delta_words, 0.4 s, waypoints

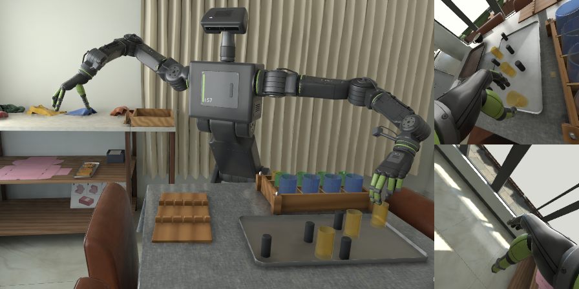R -568 211 1392, 0 100 0, -87 0 -49, 96, tips 15 -12 123, 21 106 124, 4 106 125, -13 107 122, -28 104 102. L 495 370 953, 0 100 0, 78 0 63, 52, tips 15 -13 125, 24 -81 126, 7 -80 126, -10 -40 66, -21 -39 59. Base. Camera 1219, 1 24 97, 100 -4 0

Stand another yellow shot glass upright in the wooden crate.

R right 0t500500500 L left 1 down 28 near 1 tipaway 0 open 1t500500500i500500500m500500500r500500500l500500500 B500500500
